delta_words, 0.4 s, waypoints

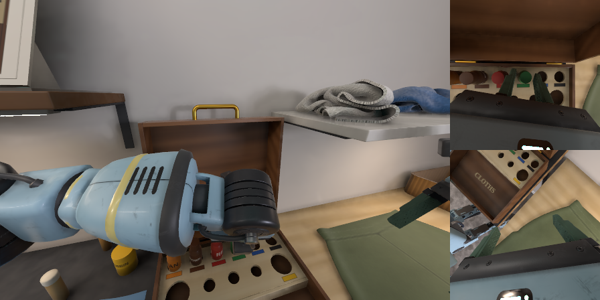R 302 217 159, -43 89 15, 34 1 94, 110. L 27 315 267, -2 87 50, 100 -1 5, 36. Base. Head -9 20. Camera 396, 0 34 94, 100 0 0

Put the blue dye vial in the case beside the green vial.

R right 0 L right 1 up 15 near 7
